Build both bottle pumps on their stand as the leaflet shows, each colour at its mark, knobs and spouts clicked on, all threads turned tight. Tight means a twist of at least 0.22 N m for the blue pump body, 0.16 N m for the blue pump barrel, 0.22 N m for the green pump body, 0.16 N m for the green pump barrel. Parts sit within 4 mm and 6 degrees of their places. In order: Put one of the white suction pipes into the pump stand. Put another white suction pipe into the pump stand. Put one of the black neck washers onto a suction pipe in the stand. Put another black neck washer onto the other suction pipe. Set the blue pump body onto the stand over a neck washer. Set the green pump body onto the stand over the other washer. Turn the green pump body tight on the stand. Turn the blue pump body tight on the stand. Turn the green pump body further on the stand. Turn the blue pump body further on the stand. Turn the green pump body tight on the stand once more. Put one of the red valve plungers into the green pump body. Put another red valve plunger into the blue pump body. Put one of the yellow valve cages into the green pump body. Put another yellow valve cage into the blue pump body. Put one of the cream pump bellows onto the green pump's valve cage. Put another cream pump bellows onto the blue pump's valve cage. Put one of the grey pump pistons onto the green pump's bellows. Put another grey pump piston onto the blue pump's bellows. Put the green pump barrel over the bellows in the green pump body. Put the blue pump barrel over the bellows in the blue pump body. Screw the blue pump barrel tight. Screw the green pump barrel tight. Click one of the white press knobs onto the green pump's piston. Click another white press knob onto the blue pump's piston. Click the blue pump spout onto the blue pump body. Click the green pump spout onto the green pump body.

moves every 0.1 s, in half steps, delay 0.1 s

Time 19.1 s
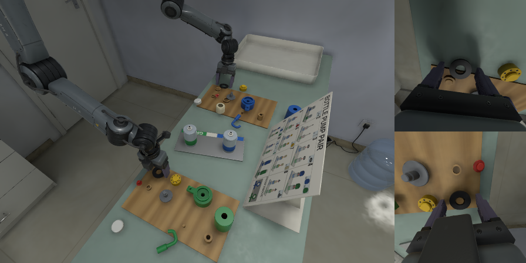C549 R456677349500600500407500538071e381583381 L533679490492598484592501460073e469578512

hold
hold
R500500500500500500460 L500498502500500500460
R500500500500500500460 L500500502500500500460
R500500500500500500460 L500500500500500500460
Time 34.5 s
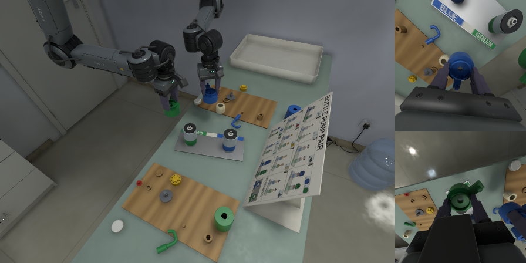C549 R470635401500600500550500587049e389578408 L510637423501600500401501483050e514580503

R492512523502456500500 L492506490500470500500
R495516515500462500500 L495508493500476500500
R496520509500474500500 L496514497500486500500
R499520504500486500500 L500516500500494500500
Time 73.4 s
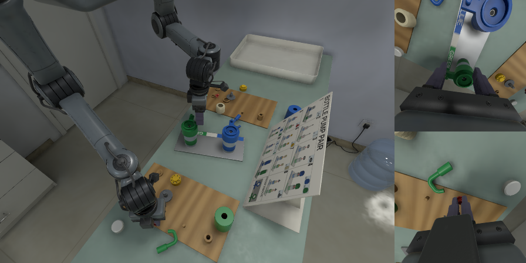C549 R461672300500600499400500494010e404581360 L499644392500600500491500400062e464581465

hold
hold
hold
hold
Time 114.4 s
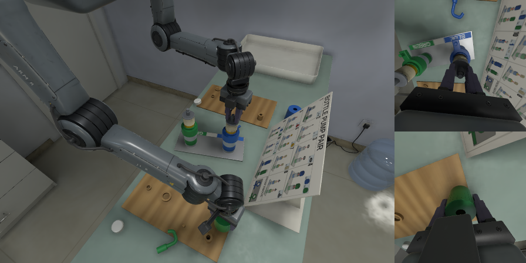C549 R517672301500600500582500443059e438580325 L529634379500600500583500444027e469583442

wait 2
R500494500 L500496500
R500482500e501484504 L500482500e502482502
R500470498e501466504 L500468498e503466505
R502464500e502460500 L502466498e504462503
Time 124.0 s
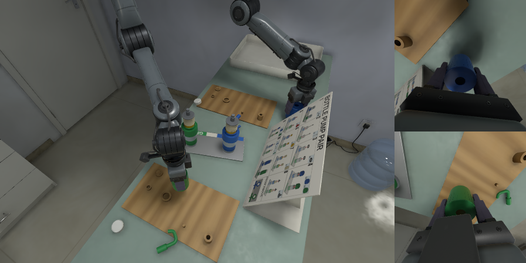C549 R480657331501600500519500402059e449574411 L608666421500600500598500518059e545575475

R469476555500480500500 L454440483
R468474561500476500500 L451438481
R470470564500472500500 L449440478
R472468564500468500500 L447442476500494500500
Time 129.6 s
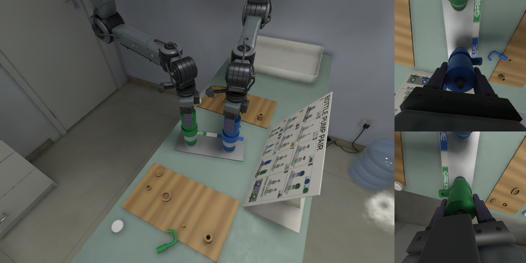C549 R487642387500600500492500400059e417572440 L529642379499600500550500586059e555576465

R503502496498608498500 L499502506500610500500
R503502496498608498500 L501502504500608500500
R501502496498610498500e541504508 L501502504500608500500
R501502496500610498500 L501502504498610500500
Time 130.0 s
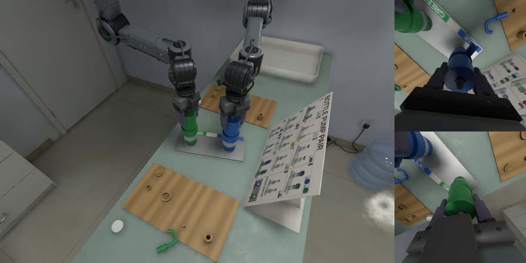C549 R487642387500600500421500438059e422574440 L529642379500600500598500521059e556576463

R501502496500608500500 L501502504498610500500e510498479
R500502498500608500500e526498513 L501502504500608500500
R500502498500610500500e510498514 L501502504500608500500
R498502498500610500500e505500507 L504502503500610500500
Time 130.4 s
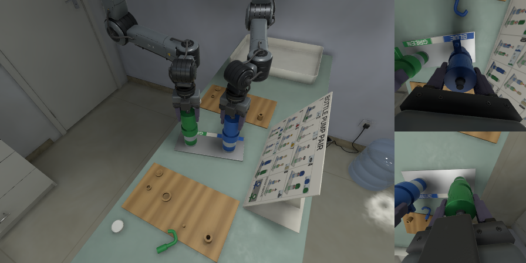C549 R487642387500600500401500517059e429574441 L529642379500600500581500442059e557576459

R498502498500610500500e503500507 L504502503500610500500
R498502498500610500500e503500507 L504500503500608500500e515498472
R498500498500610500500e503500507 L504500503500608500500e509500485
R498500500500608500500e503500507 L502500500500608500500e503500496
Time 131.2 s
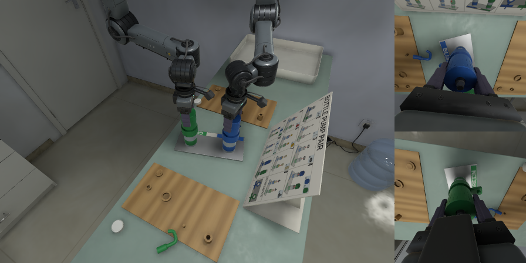C549 R487642387500600500526500597059e430574442 L529642379500600500434500425059e560575451

R500500500500586500500e500500502 L500500500500586500500e500500500
R500500500500562500513e500500502 L500500500500560500513e500502502
R500500500500532500500 L500500500500532500500
R500500500500510500500
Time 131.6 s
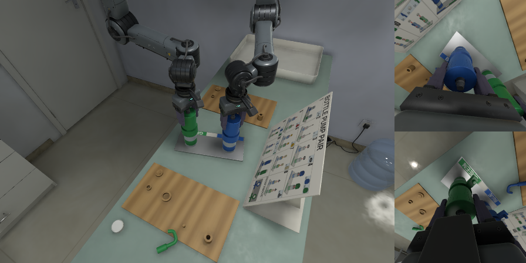C549 R487642387500600500573500569059e430574441 L529642379500600500405500470059e560575451

hold
hold
R500500502
R500500502500496500500 L500500500500496500500
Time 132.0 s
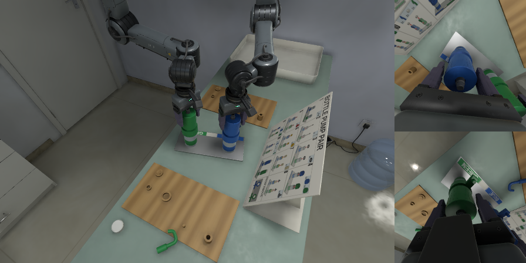C549 R487642387500600500576500565072e430574441 L529642379500600500403500474072e560575451

R500500500500476500500 L500500500500478500500
R500500500500452500500 L500500500500452500500
R500500500500426500500 L500500500500424500500
R500500500500404500500 L500500500500402500500
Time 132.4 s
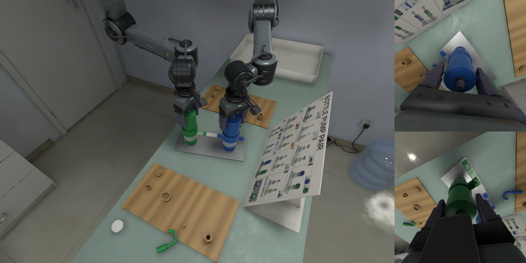C549 R487642387500600500556500583072e428574441 L529642378500600500414500449072e559576453

R500500500500396500500 L498500500500394500500
R500500500500396498500 L500500502500392500500
R498500500500396498500 L500500502498392500500
R500498502500394500500 L502500500498392498500
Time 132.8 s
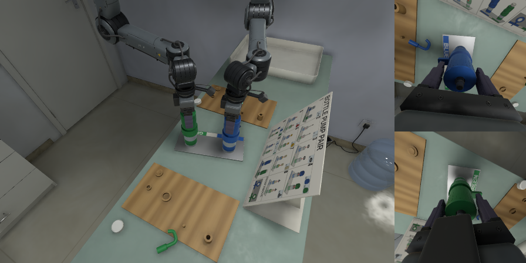C549 R487642387500600500479500598072e422573441 L529642379499600500479500402072e556576459

R500498498498394500500 L500500498500392500500
R500500498500396498500 L498500498500394500500
R502500502500396500500 L500500502500394500500
R502500500500394500500 L502500502500394500500
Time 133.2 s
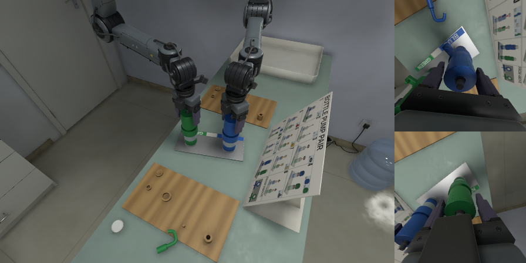C549 R487642388500600500414500551072e418572441 L529642379500600500558500419072e556576463

R498500498500394500500 L500500500500392500500
R500500500500396500500 L498500498500392500500
R500500500500396500500 L500500500500392498500
R500500500500396500500 L500500500500392498500
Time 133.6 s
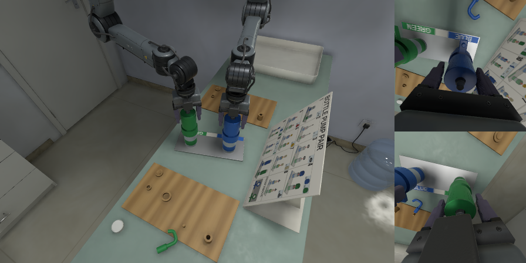C549 R487642387500600499402500482072e415572441 L529642379499600500598501479072e555576465

R502500500502396500500 L500500498500394500500
R500500500502394500500 L500500500500394500500
R500500500500394500500 L500500500500394500500
R500500500500396500500 L500500500500392500500
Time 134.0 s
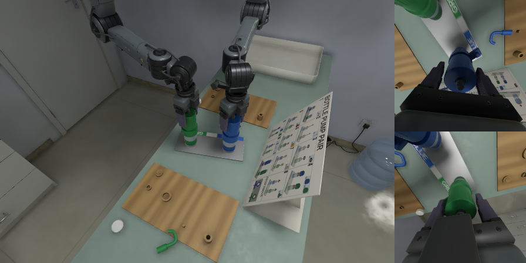C549 R487642387500600500456500410072e416572440 L529642379500600500574500567072e554576463

R500500500500396500500 L498500500500392500500
R500500500500394500500 L500500500500392498500
R500502500500394500500e513508472 L502500500500394498500
R500500498500396500500 L500500498500394500500
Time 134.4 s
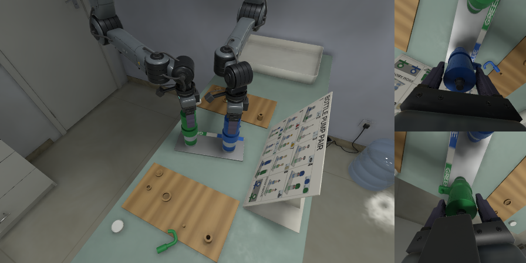C549 R487642388500600500536499407072e417573437 L529642379500600500500500600072e550576460

R500500498500396500500 L500500498500392500500
R500500502500394502500 L500500502502392500500e479496484
R500500500500396502500e506502487 L500500500502394500500e493498493
R500500500502396500500e507500507 L502500498500396498500e500500498
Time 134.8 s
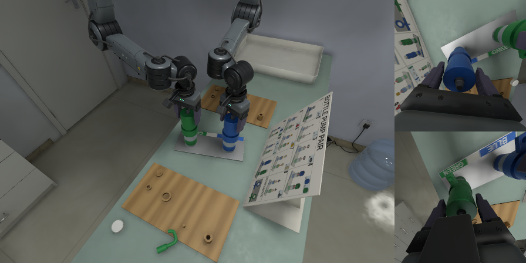C549 R487642387500600499593499463072e419574428 L529642379499600500425499567072e545575457

R499502504502394500500e505500507 L500500502500416498500e502500498
R500500500500394500500e499500496 L500500500500440500500e502500500
R500500498500394500500e499500494 L500500498500468500500
R500500500500398500500e499500496
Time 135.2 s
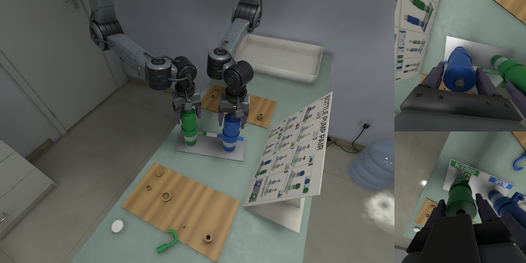C549 R487642387500600500591500542072e419574428 L529642379500600500401500516072e545575456

R500500500500418500500e500502500
R500500500500440500470e500502500 L500500500500500500470
R500500500500468500500
hold
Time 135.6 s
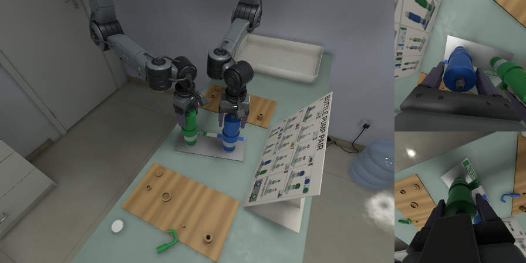C549 R487642388500600500554500584072e420574428 L529642379500600500401500514072e545575456

hold
hold
hold
hold
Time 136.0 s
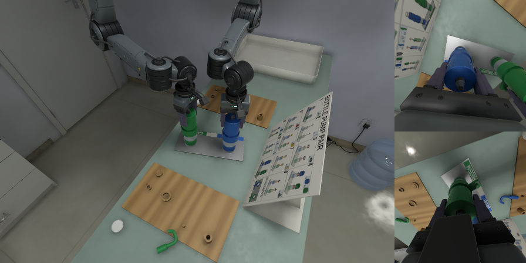C549 R487642387500600500553500585059e420574428 L529642379500600500401500514060e544575456

hold
R500500500500524500500 L498500500500524500500
R500500500500552500500 L498500500500552500500
R500500500500580500500 L498500500500580500500
R500500500500602500500 L498500500500602500500
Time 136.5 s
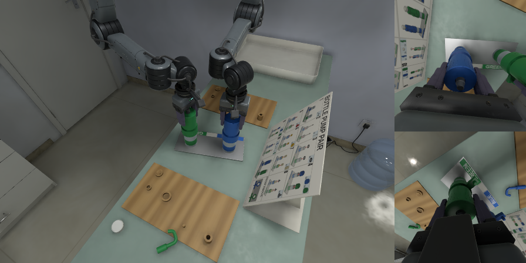C549 R487642387500600500574500567059e419574430 L529642379500600500409500540060e546575457

R500500500500612500500 L498500500500610500500
R500500500500614500500 L498500500500612500500
R500500500500612500500 L500500500500612500500
R500500500500612500500 L500500500500612500500
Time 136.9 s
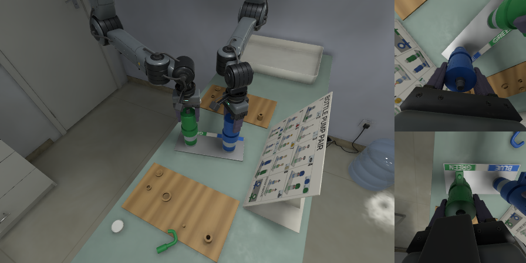C549 R487642387500600500600500499059e417573436 L529642379500600500460500592060e551576461

R498500500500612498500 L500500500500612500500
R498500500500612498500 L498500500500612500500
R498500500500612498500 L498500500500610500500
R498500500500612498500 L500500500500612500500
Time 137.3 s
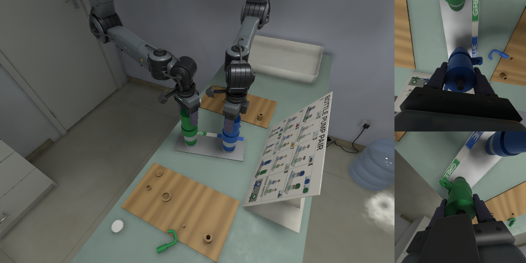C549 R487643387500600500563500423059e416572439 L529642379499600500545500589060e554576464

R498500500500612498500 L500500500500612500500
R498500500500612498500 L498500500498612500500
R498500500500612498500 L498500500498610500500
R498500502500610498500 L498500500498610500500
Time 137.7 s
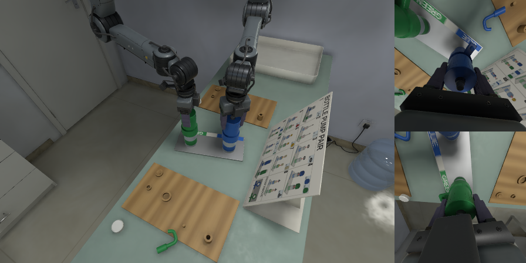C549 R487643387500600500481500402059e416572441 L529642379500600500597500523060e556576464

R498500502500610498500 L498500500498612500500
R498500502500612500500 L498500500500612500500
R498500502500612500500 L498500500500612500500
R500500502500612500500e526506503 L498500500500612502500
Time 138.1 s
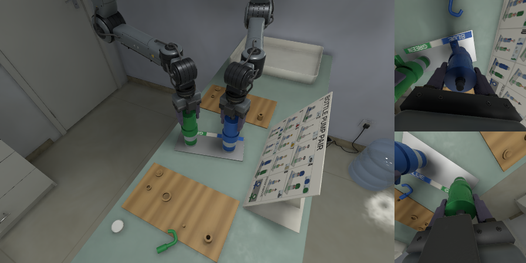C549 R487643387500600500408500460059e418572441 L529643379500600500574500432060e557576462

R500500502500612500500 L498500500500610502500
R500500502500612498500 L498500500500612502500e510500467
R500500502500612498500 L498500502500612500500
R500500502500612498500 L498500502500612500500
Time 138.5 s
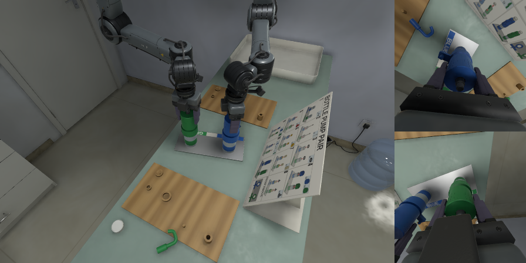C549 R487643387500600500411500545059e424573441 L529643379500600500495500400060e558576456

R500500502500612500500e536502513 L500500502500610500500e515496474
R500500502500610500500e523500510 L500500502500610500500e508498487
R500500502500612500500e509500508 L500500502500612500500e501500496
R500500502500612500500e499500506 L500500502500612500500e498502500
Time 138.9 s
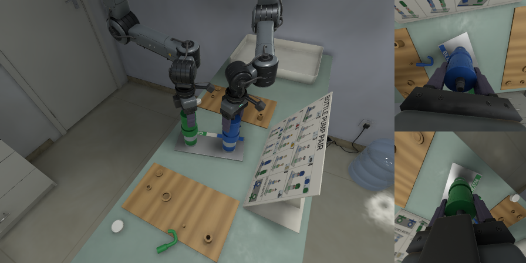C549 R487643387500600500476500597059e431574442 L529643379500600500421500439059e562575450

R500500500500612500500e501500504 L500500502500612500500e498500500
R500500500500608500500e501500504 L500500502500608500500e498500500
R500500500500588500500e501500504 L500500502500588500500e498500500
R500500500500562500512e503500505 L500500502500562500513e496502501
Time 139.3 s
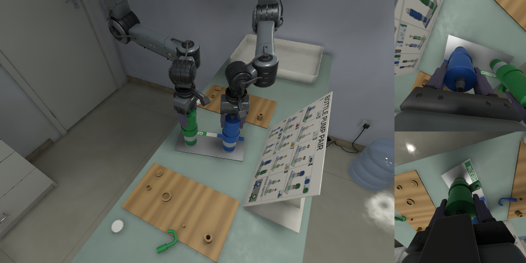C549 R487643387500600500556500583059e431574443 L529643379500600500401500517059e562575450

R500500500500532500500 L500500502500534500500
R500500500500510500500
hold
hold
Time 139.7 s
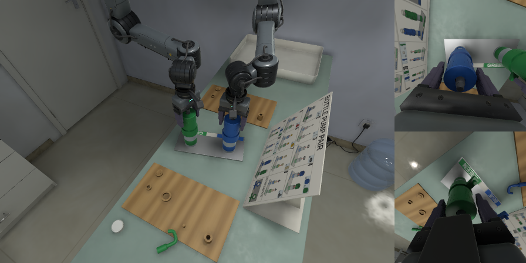C549 R487643387500600500573500569071e432574443 L529643379500600500408500539072e562575450

hold
R500500500498496500500 L500500498500496500500
R500500500498476500500 L500500500500476500500
R500500500500450500500 L500500500500450500500
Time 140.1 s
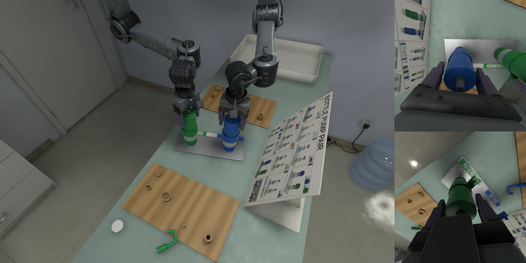C549 R487643387500600499570500572071e432574443 L529643379500600500406500535072e562575450

R500500500500420500500 L498500500500420500500
R500500500500398500500 L498500500500398500500
R498500502500390500500 L498500502500390500500
R500498500500390500500 L500498500500388500500
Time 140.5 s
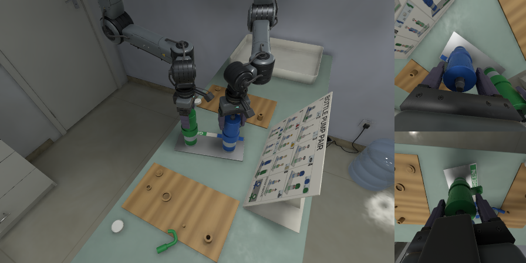C549 R487643387500600500522500598071e425574442 L529643379500600500402500480072e559576455

R500498500500390500500 L500500500500388500500
R500500500500388500500 L502500500500390500500
R500500500500388500500 L502500500500390498500
R500500500500388498500 L500500500500388498500
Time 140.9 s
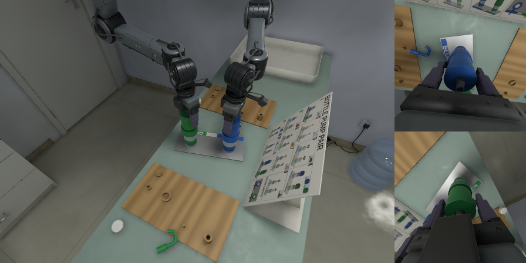C549 R487643388500600499431500572071e419572441 L529643379499600501462500408072e556576461

R500500500500390498500 L500500498498388498500
R502500502500390500500 L500500500498390500500
R500500500500388500500 L500500500500390500500
R500500498500388500500 L498500500500388500500
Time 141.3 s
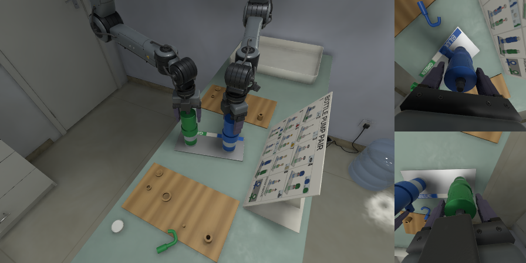C549 R487643388500600499400500494071e416572441 L529643379499600500546500411072e556576464

R500500500500388500500 L500500500500388500500
R500500500500388500500 L500500500500388500500
R500500500500390500500 L500500498500388500500
R502500500500390500500 L500498498500390498500
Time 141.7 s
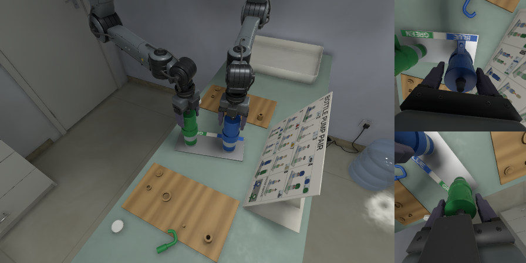C549 R487643388501600500440500420071e415572440 L529643379499600500598501478072e554576464

R500500500500388500500 L500498500500390498500e485500483
R500500500500388500500 L500500500500388500500
R500500500500390502500e512508470 L498502500500388500500
R502500500500390502500 L502500500500390500500
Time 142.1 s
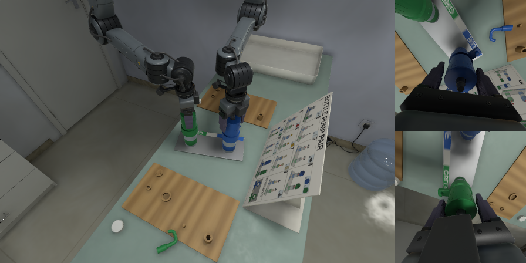C549 R487643388500600500523500403071e416572437 L528643379499600500579501561072e551576461

R500498498500388500500 L502498498500390500500
R500500502502388500500 L500500500502388500500
R500500500502390500500e508502467 L498500500502388500500e473494481
R500500498500390500500e504500480 L500500500500388498500e489498492
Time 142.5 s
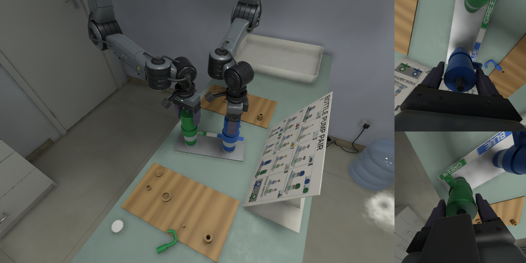C549 R487643388500600500584500445071e418574428 L529643379499600500516500599072e544575457

R500502502500388500500e500500498 L502502502500388498500e499500496
R502502502500388500500e502502502 L500502502502390500500e500500498
R502500500500388500500e502500500 L500500500500390500500e504500501
R500498498500392500500e500500500 L500500498500392500500e504500503
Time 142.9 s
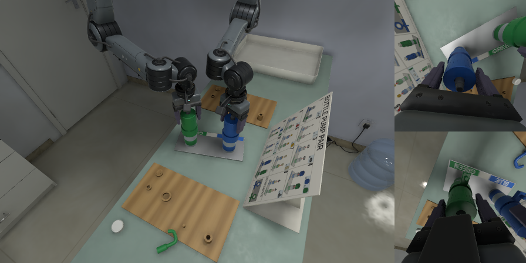C549 R487643388500600500592500539071e418574426 L529643379499600500427499569072e542575456

R500500500500412500500e500500502 L500500500500412500500e500500500
R500500500500438500471e498500500 L500500500500436500470e500500500
R500500500500468500500 L500500500500466500500
R500500500500490500500
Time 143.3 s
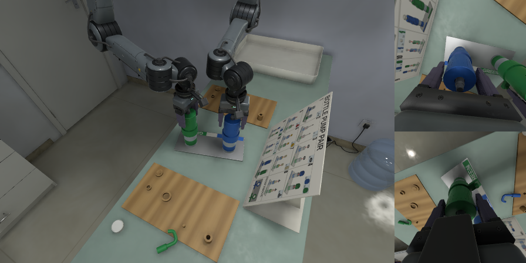C549 R487643388500600500555500584071e419574426 L529643379500600500401500516072e543575456

hold
hold
hold
R500500500
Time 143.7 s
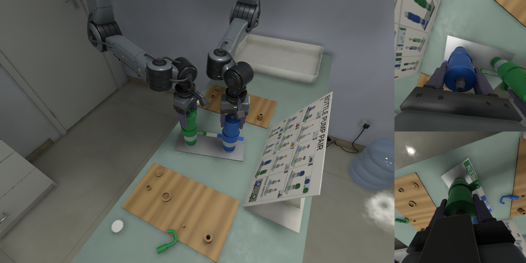C549 R487643387500600500553500585059e418574425 L529643379500600500401500514060e543575456

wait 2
R500500500500524500500 L498500500500524500500
R500500500500552500500 L500500500500552500500
R500500500500580500500 L500500500500580500500
R500500500500602500500 L500500500500602500500
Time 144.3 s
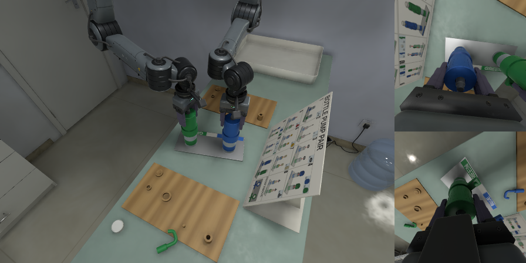C549 R487643387500600500564500577059e418574428 L529643379500600500404500527060e545575457

R500500500500610500500 L500500500500610500500
R500500500500612500500 L500500500500612500500
R500500500502612500500 L500500500500612500500
R500500500502612498500 L500500500500612500500
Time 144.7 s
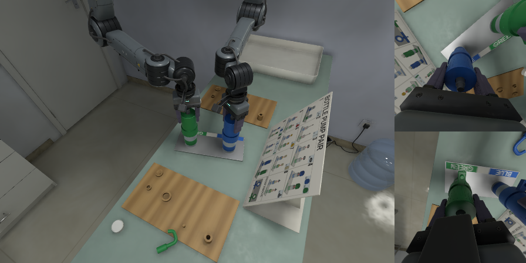C549 R487643387500600499600500499059e416573434 L529643379499600500460500592060e551576461

R500500500500612498500 L500500500500612500500
R498500500500612500500 L500500500500612500500
R498500500500612498500 L500500500500612500500
R498500500500610498500 L498500500498610500500
